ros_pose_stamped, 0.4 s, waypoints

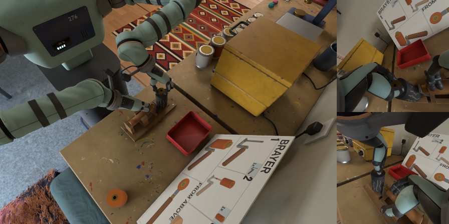R 433 42 94, -26 47 -85, 92 38 -7, 39, tips 13 13 104, 18 65 105, 3 64 105. L 458 128 118, 0 0 -100, -82 -57 0, 16, tips 21 -25 104, 17 -55 106, 3 -54 104. Base. Camera 735 -134 644, -32 36 -88, 70 71 4
right_pose: {position: {x: 0.4335, y: 0.0420, z: 0.0941}, orientation: {x: -0.541, y: -0.794, z: -0.124, w: 0.248}}
right_gripper: {position: 0.0388}
right_thumb: {thumb_x: 0.0130, thumb_y: 0.0129, thumb_z: 0.1044}
right_index: {index_x: 0.0177, index_y: 0.0649, index_z: 0.1054}
right_middle: {middle_x: 0.0032, middle_y: 0.0637, middle_z: 0.1048}
left_pose: {position: {x: 0.4577, y: 0.1283, z: 0.1179}, orientation: {x: -0.886, y: 0.464, z: 0.000, w: 0.001}}
left_gripper: {position: 0.0164}
left_thumb: {thumb_x: 0.0206, thumb_y: -0.0255, thumb_z: 0.1036}
left_index: {index_x: 0.0171, index_y: -0.0547, index_z: 0.1056}
left_middle: {middle_x: 0.0034, middle_y: -0.0542, middle_z: 0.1044}
base: {forward: 0.0000, left: 0.0000, turn_left: 0.000}

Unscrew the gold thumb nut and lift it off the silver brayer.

right_pose: {position: {x: 0.4343, y: 0.0410, z: 0.0851}, orientation: {x: -0.544, y: -0.791, z: -0.117, w: 0.253}}
right_gripper: {position: 0.0494}
right_thumb: {thumb_x: 0.0131, thumb_y: 0.0127, thumb_z: 0.1044}
right_index: {index_x: 0.0177, index_y: 0.0651, index_z: 0.1054}
right_middle: {middle_x: -0.0009, middle_y: 0.0844, middle_z: 0.1078}
left_pose: {position: {x: 0.4564, y: 0.1288, z: 0.1163}, orientation: {x: -0.970, y: 0.243, z: 0.007, w: 0.001}}
left_gripper: {position: 0.0028}
left_thumb: {thumb_x: 0.0170, thumb_y: -0.0347, thumb_z: 0.1006}
left_index: {index_x: 0.0170, index_y: -0.0427, index_z: 0.1016}
left_middle: {middle_x: 0.0036, middle_y: -0.0506, middle_z: 0.1033}
base: {forward: -0.0001, left: 0.0000, turn_left: 0.000}
